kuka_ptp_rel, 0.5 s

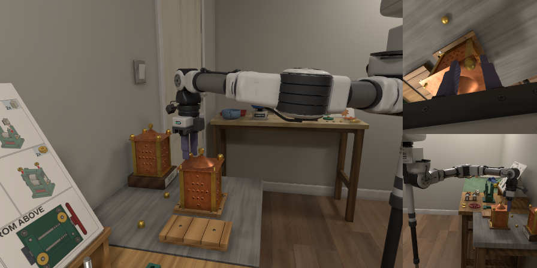R joints -51 93 87 92 -94 -93 154, 787 41 942, 0 0 -100, -28 -96 0, 34. Torso joints 641. Base. Camera 557 794 1188, 24 -94 -23, -97 -24 -2

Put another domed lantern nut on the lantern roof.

PTP_REL {A1 5.48, A2 2.40, A3 -0.19, A4 -13.93, A5 -1.51, A6 -1.36, A7 -17.90}
SET_torso({t1 -1.6})
